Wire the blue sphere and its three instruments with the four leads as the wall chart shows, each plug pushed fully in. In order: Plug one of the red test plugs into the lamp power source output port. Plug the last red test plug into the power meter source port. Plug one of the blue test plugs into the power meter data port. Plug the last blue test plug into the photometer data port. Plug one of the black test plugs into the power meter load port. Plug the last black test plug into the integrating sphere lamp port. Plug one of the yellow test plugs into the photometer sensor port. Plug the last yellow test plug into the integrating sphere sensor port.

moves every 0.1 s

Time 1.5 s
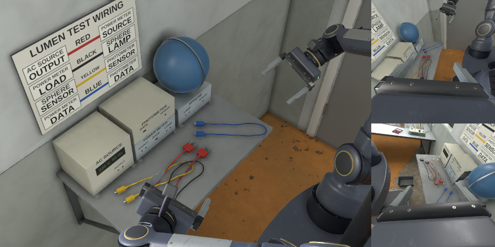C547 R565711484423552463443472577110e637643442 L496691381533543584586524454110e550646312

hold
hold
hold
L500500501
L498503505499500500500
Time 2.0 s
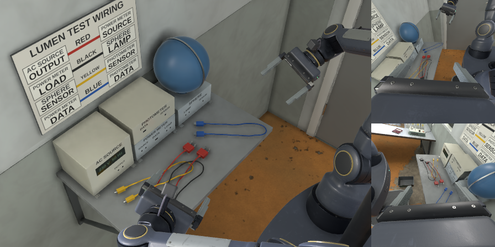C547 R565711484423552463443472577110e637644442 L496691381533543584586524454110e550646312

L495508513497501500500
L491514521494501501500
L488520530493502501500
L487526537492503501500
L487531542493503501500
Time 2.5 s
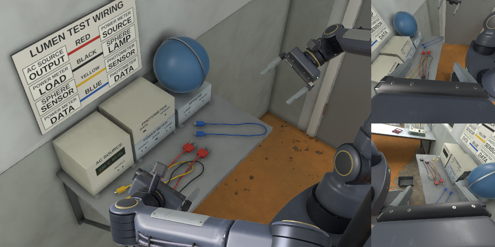C547 R565711484423552463443472577110e637643442 L491701395536552577583519448110e539644319

L489536547493503501500
L492540551494504500500e456503532
L497543552495504499500e453508531
L500544552496504498500e451513528
L505542551498504498500e454517528
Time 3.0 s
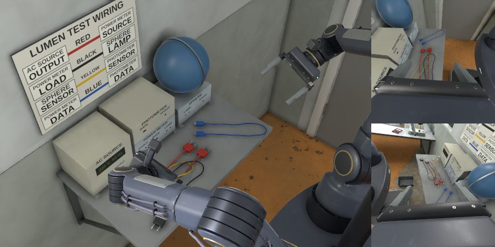C547 R565711484423552463443472577110e637643442 L488722422543558569579512440110e516647335

L509538546500503498500e458520524
L511532541501502497500e463521520
L513527536502501497500e466521518
L511521530502501497500e473519514
L510516522502500498500e479516511
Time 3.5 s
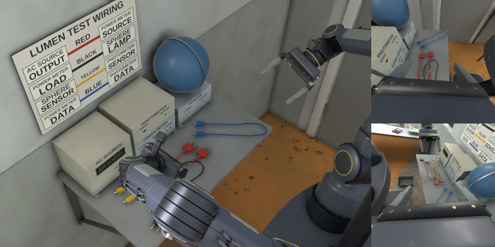C547 R565711484423552463443472577110e637643442 L493737441549555568578509437110e497657345

L507510515502500498500e486512507
L505504508e492507504
L502501503
hold
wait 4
L501499498
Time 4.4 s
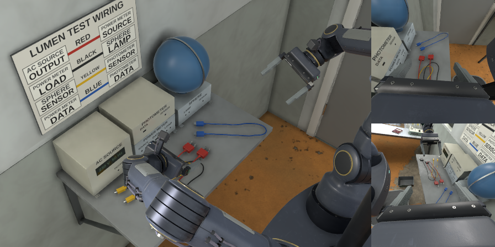C547 R565711484423552463443472577110e637643442 L495739444549553569578509438110e494660347

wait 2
L500499499
hold
L500500500500500500460
L501503504499501500460
L501508511498501499460
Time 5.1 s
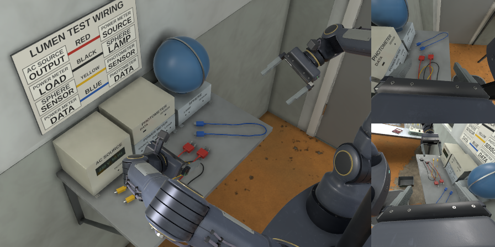C547 R565711484423552463443472577110e637643442 L495740445550554568577508437106e493661348

L500515521497502499500
L500522530497503499460
L500528537497503499460
L500531540498502499473
L501533540498502500500
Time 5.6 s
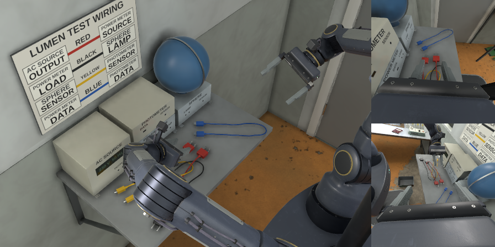C547 R565711484423552463443472577110e637643442 L495753463554556563574503433043e486671365

L503533538498502500500
L504532533498502499500
L505529526498501499500
L505523519499501500500
L504515511
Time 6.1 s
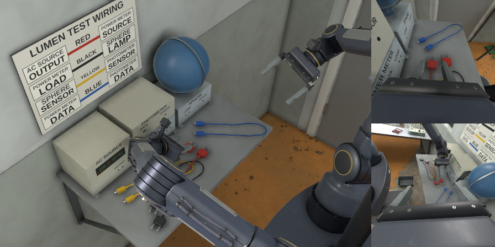C547 R565711484423552463443472577110e637643442 L497768477557557559572500431043e483686382

L503510506500500500500
L501505502
L501502500
hold
hold
L501501500
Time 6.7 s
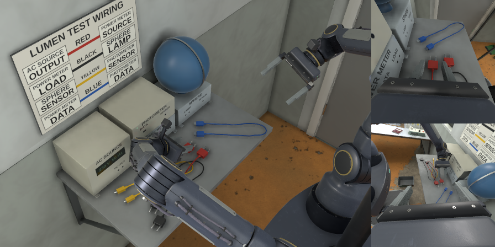C547 R565711484423552463443472577110e637643442 L497770478557557559572500431043e483689384

L503504501
L505509503
L506512504
L506513504
L505511503
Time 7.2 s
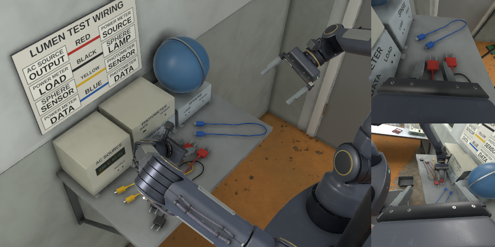C547 R565711484423552462443472577110e637643442 L500775480557557559572500431043e482692386

L504508502
L502504501
L501501500
hold
L501499499500500500460
L500499499500500500460
L500499499500500500460
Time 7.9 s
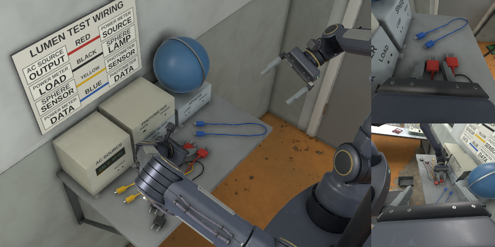C547 R565711484423552462443472577110e637643442 L500777481557557559572500431043e482694388

hold
hold
L501499499500500500468
hold
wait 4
L500493499500499500500
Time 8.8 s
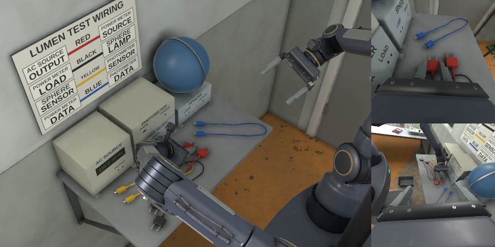C547 R565711484423552462443472577110e637643442 L500777481557557559572500431031e482694388

L500485500500498500500
L499472500500494500500
L499462499500490500500
L496456497500485500500
L494456495500483500500
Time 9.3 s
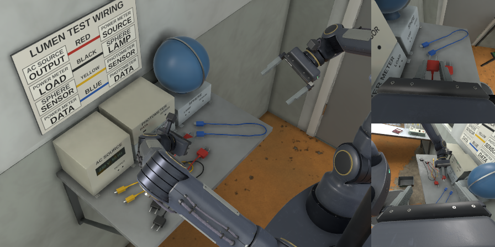C547 R565711484423552462443472577110e637643442 L500763481548557566581500441031e485681382

L490458492500481500500
L488463489500481500500
L486469486500481500500
L484474484500481500500
L482479483500481500500
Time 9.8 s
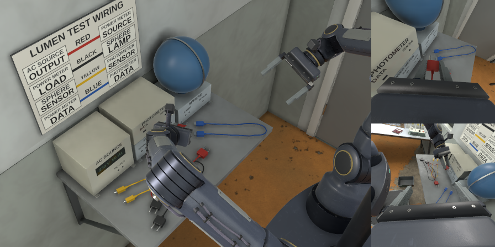C547 R565711484423552462443472577110e637643442 L493745476523557578596499472031e492665368

L480483481500481501500
L479488479500481501500
L479492477500480500500
L478497477500480500500
L477501477500481500500
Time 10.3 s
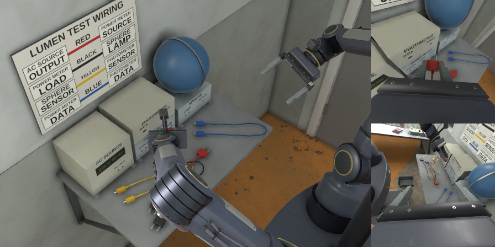C547 R565711484423552462443472577110e637643442 L482740465495558582600500506031e494660354

L476506476500481500500
L476510476500481500500e477524475
L476513477500481500500
L476516479501481500500
L477520480501481501500
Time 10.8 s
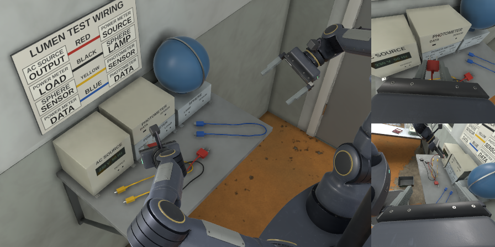C547 R565711484423552462443472577110e637644442 L470746454469558575592500539031e484671343

L477524481500480501500
L478528483500480500500
L480531484500481500500
L481534487500483500500
L483533490500485500500
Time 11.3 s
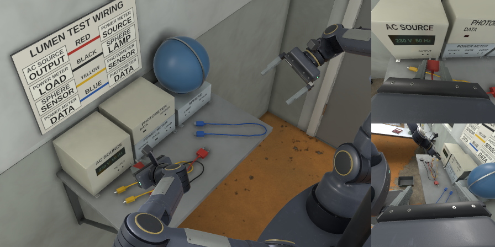C547 R565711484423552463443472577110e637644442 L458761446445557561574499567031e474686345

L487528494500490500500
L490523497499494501500
L491514502499497501500
L491508505500499500500
L492502506
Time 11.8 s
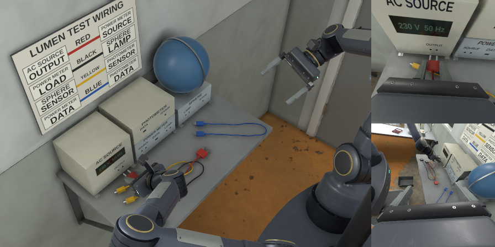C547 R565711484423552463443472577110e637643442 L452771446439557554566500575031e470695350

L494500504
L497498503
L498499501
hold
L500499500
